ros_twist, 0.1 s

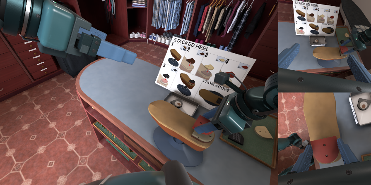R 387 -124 216, 20 39 -90, 89 -45 0, 57. L 349 127 455, 62 -56 -56, -66 -75 1, 110. Base. Camera 109 18 571, 71 16 -69, 22 -97 0

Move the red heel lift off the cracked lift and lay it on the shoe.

right_twist: {linear: {x: 0.095, y: 0.184, z: -0.030}, angular: {x: 0.00, y: 0.00, z: 0.00}}
right_gripper: {position: 0.044}
left_twist: {linear: {x: 0.000, y: 0.000, z: 0.000}, angular: {x: 0.00, y: 0.00, z: 0.00}}
left_gripper: {position: 0.110}
cmd_vel: {linear: {x: 0.000, y: 0.000}, angular: {z: 0.00}}
